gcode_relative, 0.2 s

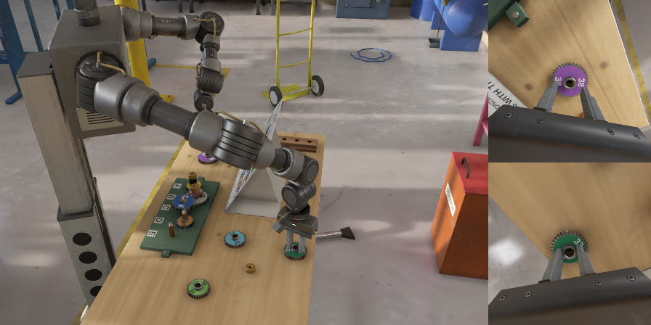R 545 -421 26, 0 0 -100, -71 70 0, 27. L 369 149 54, 0 0 -100, -36 93 0, 44. Base. Camera 204 -1325 988, 17 81 -56, 97 -22 -2

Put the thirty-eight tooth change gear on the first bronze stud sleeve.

T1 G91 G1 X0.0 Y0.0 Z0.0 A0.0 B0.0 C0.0 S0.4
T2 G91 G1 X-0.5 Y-0.7 Z-0.5 A0.0 B0.2 C0.0 S43.7
